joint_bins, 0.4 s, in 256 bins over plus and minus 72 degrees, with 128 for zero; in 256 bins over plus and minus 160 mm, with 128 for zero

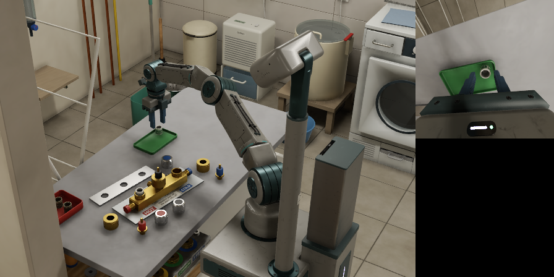R joints 35 65 32 46 -30 76 -2, 698 -277 54, -1 0 -100, -17 -99 0, 42. Torso joints 512. Base. Camera -637 1404 1387, 46 -70 -55, -84 -55 0

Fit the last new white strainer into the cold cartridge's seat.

129 128 128 132 128 124 129 97 128 128 128 128
